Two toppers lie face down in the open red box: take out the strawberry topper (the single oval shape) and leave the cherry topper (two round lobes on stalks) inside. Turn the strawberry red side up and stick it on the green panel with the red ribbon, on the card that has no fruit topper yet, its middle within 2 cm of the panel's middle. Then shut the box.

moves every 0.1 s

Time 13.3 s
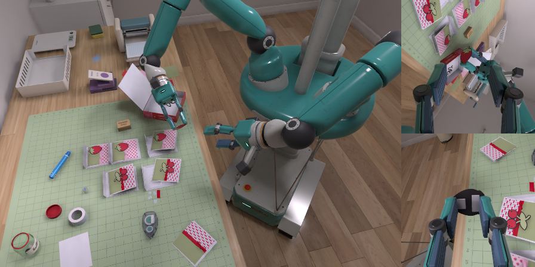C550 R484669403542542420410531469027e497592483 L510651372424550540447416504052e610591384

R516484471484500492500 L486515489510495514500
R515484471484500491500 L486514489509496513500
R516484471484500491500 L487513490509496513500
R515485472484501492500 L487511495508496511500
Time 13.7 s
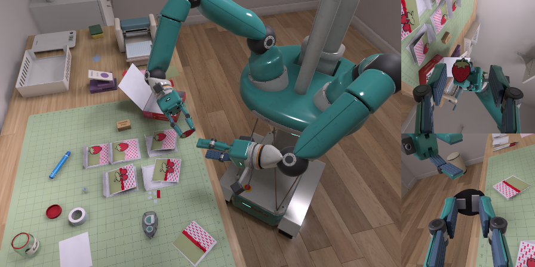C550 R490663390546516413414534461027e494597476 L504658367413529541464408488052e606601377

R514486474485501493500 L487508502505497508500
R511489482489500494500 L488503512503498505500
R507493489493500496500 L489500518
R503496496 L491498518
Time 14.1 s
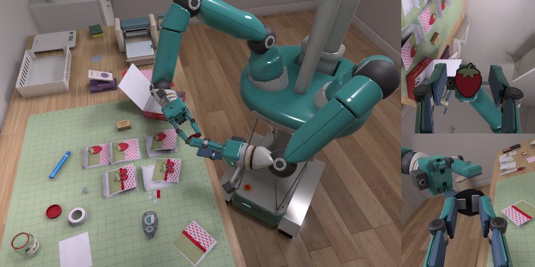C550 R494660382546500411417534457027e492601470 L498660372411522540470406484052e602605377

R501498499 L494498514
L497499508
L499498504
L500498502
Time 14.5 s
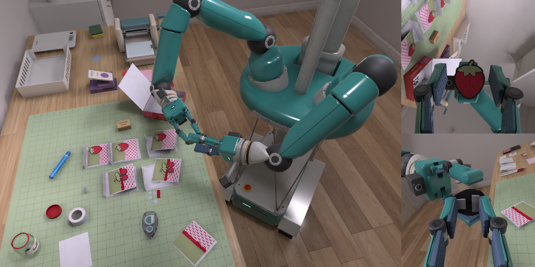C550 R494660382546500411417534457027e492602469 L497660375411522540470406484052e601604379

hold
L500499501500500500485
hold
hold
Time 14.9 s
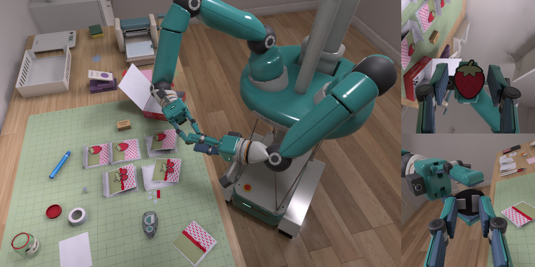C550 R494660382546500411417534457027e492602469 L497660375411522540470406484044e600604379

hold
hold
hold
hold
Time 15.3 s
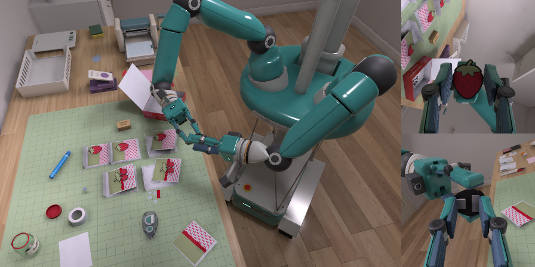C550 R494660382546500411417535457027e492602469 L497659375411522540470406484039e600604379

hold
R500498501499500500525
hold
hold
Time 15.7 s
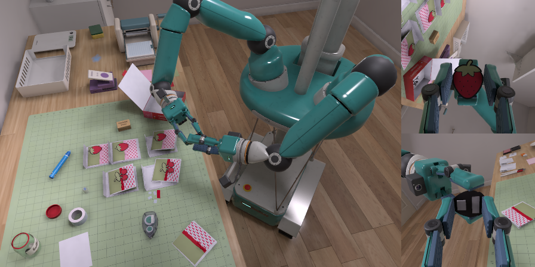C550 R494660382546500411417534457040e492602469 L497660375411522540470406484039e600604379

hold
hold
hold
R498499505501500500500 L502499496499500500500
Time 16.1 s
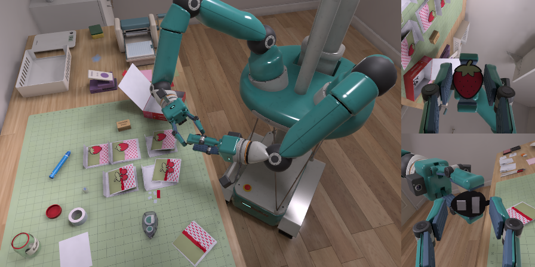C550 R494660382546500411417534457052e492602469 L497660375411522540470406484039e600604379

R493499514503500501500 L505501488497500499500
R487499523506501502500 L505505483493500496500
R481499529511502503500 L502509481489500494500
R477499533514503505500 L500512480486500492500
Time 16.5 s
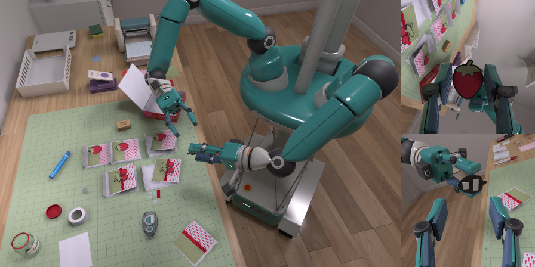C550 R487660393544512411415536463052e493598476 L498663368413532537464407496039e601605377

R476500534516503506500 L499514479484500491500
R476500534517503505500 L498514479483500491500
R476500534517503505500 L498514479483500491500
R476500534517503505500 L498514479483499491500
